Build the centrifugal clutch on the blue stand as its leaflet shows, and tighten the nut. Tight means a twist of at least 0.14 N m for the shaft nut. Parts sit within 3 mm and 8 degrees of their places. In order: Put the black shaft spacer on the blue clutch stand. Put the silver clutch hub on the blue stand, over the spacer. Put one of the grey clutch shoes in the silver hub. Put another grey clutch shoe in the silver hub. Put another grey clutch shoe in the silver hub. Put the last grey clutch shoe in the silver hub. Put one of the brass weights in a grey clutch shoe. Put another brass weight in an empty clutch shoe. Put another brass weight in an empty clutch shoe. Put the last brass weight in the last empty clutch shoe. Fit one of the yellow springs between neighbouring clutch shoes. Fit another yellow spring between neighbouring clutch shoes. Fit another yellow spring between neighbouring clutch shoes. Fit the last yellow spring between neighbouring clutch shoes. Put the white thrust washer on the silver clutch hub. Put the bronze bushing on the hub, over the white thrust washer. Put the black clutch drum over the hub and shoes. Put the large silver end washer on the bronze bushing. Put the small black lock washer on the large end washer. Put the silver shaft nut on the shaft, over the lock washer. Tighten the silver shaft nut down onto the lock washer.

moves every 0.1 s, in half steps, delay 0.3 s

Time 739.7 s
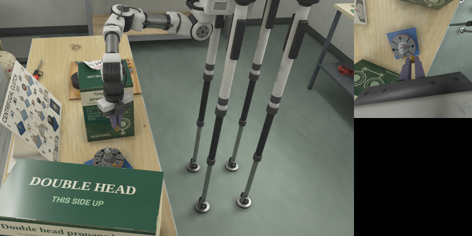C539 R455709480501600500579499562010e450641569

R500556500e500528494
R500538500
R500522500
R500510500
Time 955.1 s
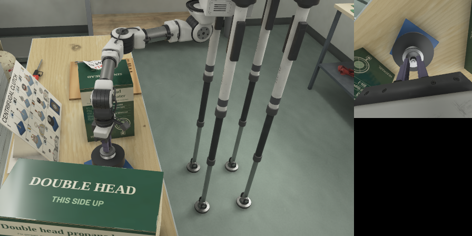C539 R446725473500600499506499400019e451658563

R500500502500400500500
R500500500500436500500
hold
hold
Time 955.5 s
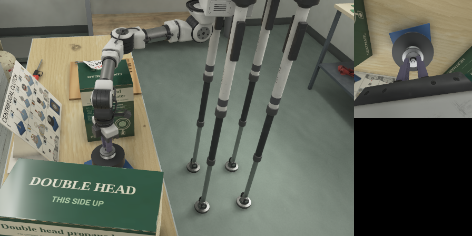C539 R446725473500600499575499434019e451659563

R500500500500500500481
hold
hold
hold
hold
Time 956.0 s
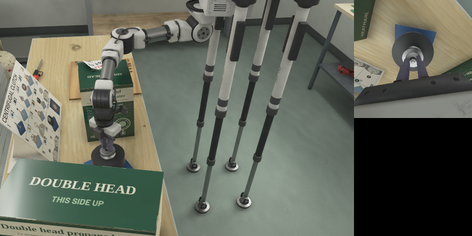C539 R446725473500600499587499450019e451659563

hold
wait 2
R500500500500546500500
R500500500500590500500
R500500500500606500500e500504502
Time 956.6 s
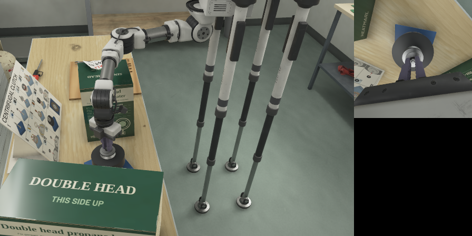C539 R446725473500600499586499450012e451659563

R500500500500608500500
R500500502500608500500
R498500502500608500500
R498500502500608500500
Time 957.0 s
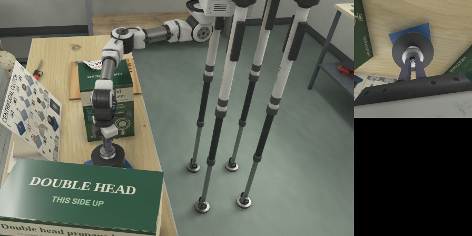C539 R446725473500600499541499409012e451659563

R500500502500608500500
R500500502500608500500
R500500502500608500500
R500500502500610500500
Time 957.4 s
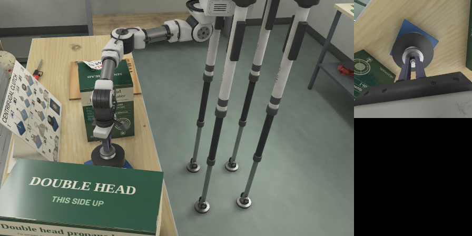C539 R446725473500600499463499407012e451659563

R500500502502610500500
R500500502502608500500
R500500502500608500500
R500500502500608500500
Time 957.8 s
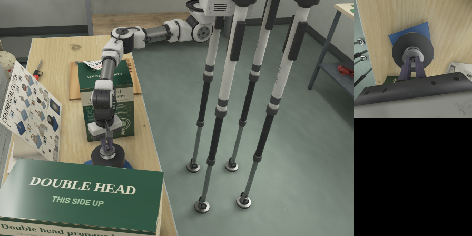C539 R446725473500600498407499463012e452658563

R500500502500608500500
R500500502500608500500
R500500502500608500500
R500500502500608500500
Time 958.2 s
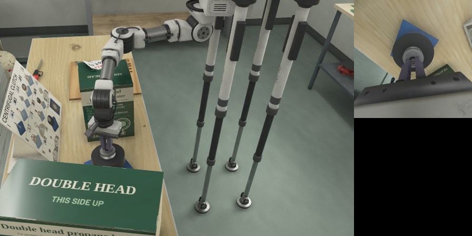C539 R446725473500600499409500541012e451657563

R500500502500608498500
R500500502500608498500
R502500502502608500500
R502500502502608500500
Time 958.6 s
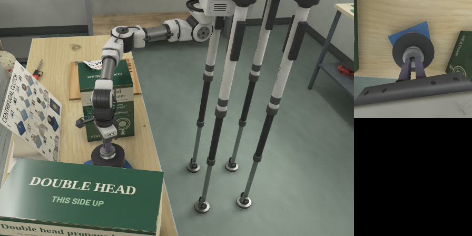C539 R446725473500600498467501594012e451657563

R502500502500608500500
R500500502500608500500e498512500
R500500500500602498500
R500500500500564498500
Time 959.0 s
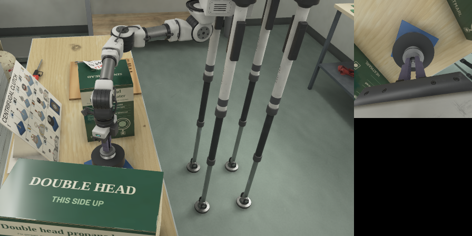C539 R446725473500600499545501589012e452656563

hold
R500500500500504500500
hold
hold
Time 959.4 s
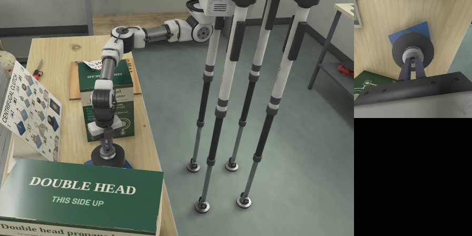C539 R446725473500600499587501550012e451657563

R500500500500500500510
R500500500500500500507
hold
hold
R500500500500492500500
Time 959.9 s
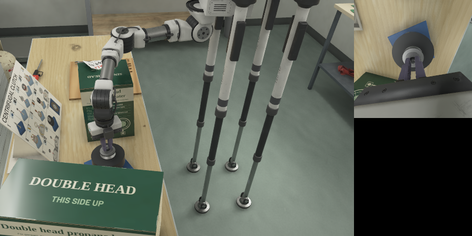C539 R446725473500600499587501549012e451657563

R500500500500454500500
R500500500500414500500
R500500500500396500500
R500500500500392500500
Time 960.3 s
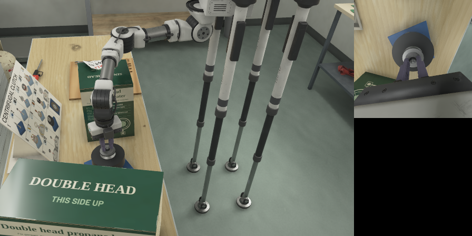C539 R446725473500600499584501555019e451658563

R500500500500392500500
R500500500500392500500
R500500500500392500500
R500500500500392500500
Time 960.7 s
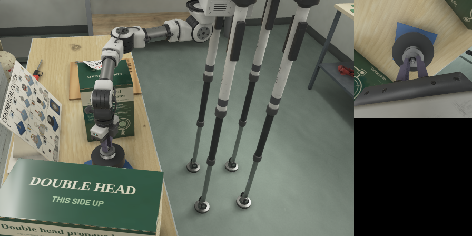C539 R446725473500600499522501597019e451658563

R500500500500392500500
R500500500500392500500
R500500500500392500500
R502500500500392500500
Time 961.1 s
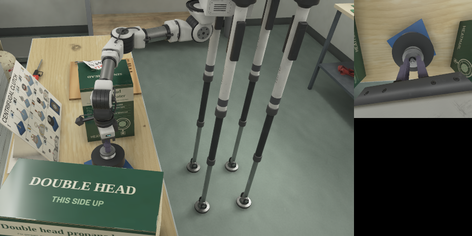C539 R446725473500600499445501584019e452658562

R502500500500392500500
R500500500500392500500
R500500500500392500500
R500500500500392500500
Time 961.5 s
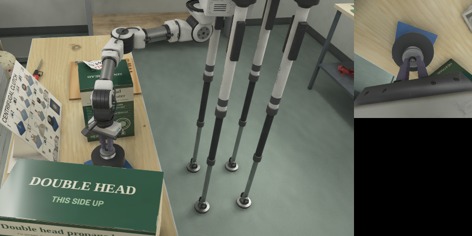C539 R446725473500600499402500519019e452658562

R500500500500392498500
R500502500500392498500
R500502500500392500500
R500500500500392500500
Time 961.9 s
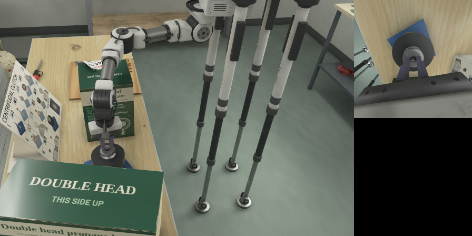C539 R446725473500600499418499442019e452658563

R500500502500392500500
R500500500500392500500
R500500500500392500500
R500500500500392500500
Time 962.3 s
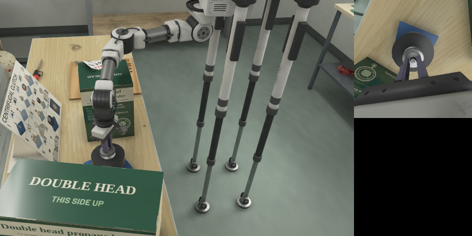C539 R446725473500600499485499401019e451659563

R500500500500392500500
R500500500500398500500
R500500500500436500500
R500500500500476500500
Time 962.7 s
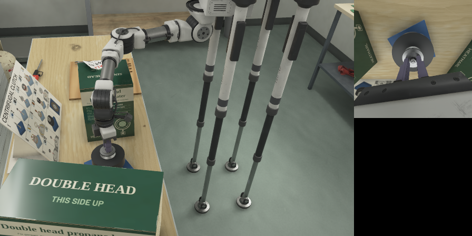C539 R446725473500600499561499421019e451659563

hold
R500500500500500500481
hold
hold
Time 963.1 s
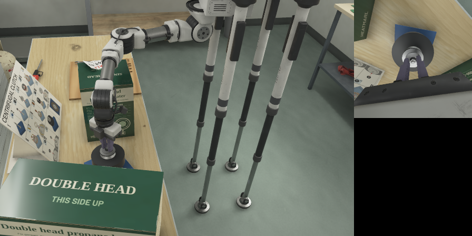C539 R446725473500600499587499450019e451659563

hold
hold
hold
hold
hold
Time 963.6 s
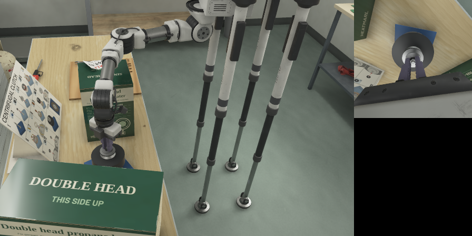C539 R446725473500600499587499450012e451659563

R500500500500546500500
R500500500500590500500
R500500500500606500500
R498500500500608500500e500504502
R498500500500608500500
R498500502500608500500
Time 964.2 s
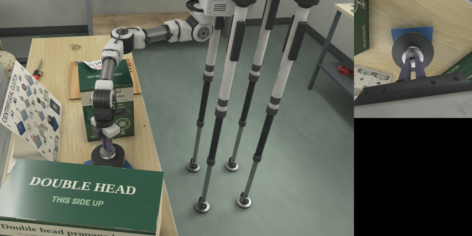C539 R446725473500600499558499419012e451658563

R498500502500608500500
R498500502500608500500
R498500502500608500500
R498500502500610500500
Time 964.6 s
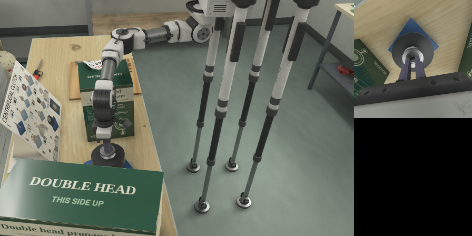C539 R446725473500600499482499402012e451659563

R500500502500610500500
R500500502502608500500
R500500502502608500500
R500500502500608500500
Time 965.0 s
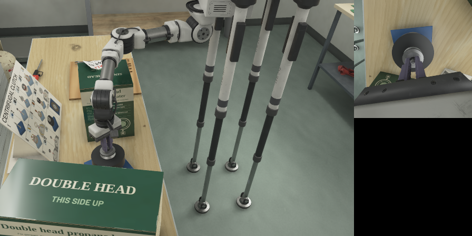C539 R446725473500600498416499445012e451658563

R500500504500608500500
R500500504502608500500
R500500502502608500500
R500500502502608500500
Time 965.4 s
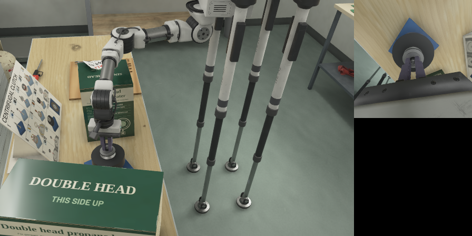C539 R446725473500600498402500522012e451657563

R500500502500608500500
R502500502500604500500
R502500502500578500500
R502500502500552500500
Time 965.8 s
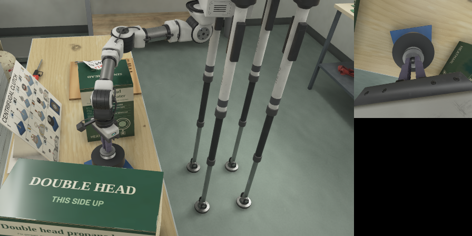C539 R446726473500600499448501586012e452657562

R502500502500540500500
R502500502500536500500
R502500502500534498500
R502500502500536498500
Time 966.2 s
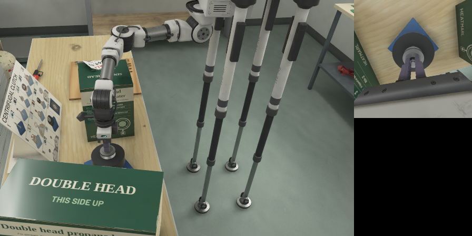C539 R446726473500600499499501600012e452656563

R502500502500536500500
R502500502502536500500e498518500
R502500500502536500500
R502500500500536500500
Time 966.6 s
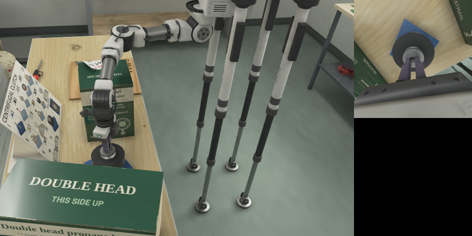C539 R446726473500600498525502597012e452656563

R502500500500536500500
R500500500500500500500
hold
hold
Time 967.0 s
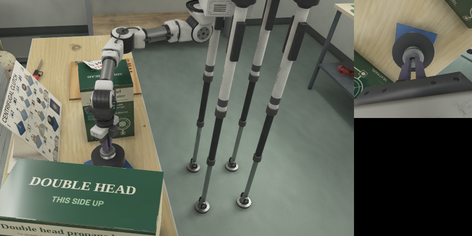C539 R446726473500600499550501587012e452658563

hold
hold
R500500500500500500510
R500500500500500500507
hold
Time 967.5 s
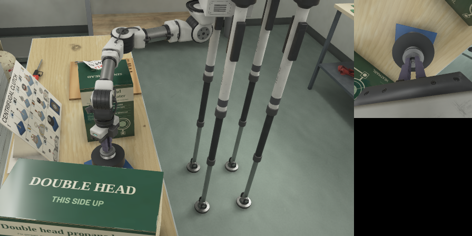C539 R446726473500600499547501588012e452658563

hold
hold
R500500500500476500500
R500500500500438500500
R500500500500414500500
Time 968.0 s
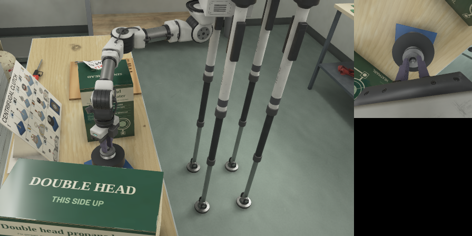C539 R446726473500600499547501588019e452658563

R500500500500406500500
R500500500500406500500
R500500500500406500500
R500500500500430500500
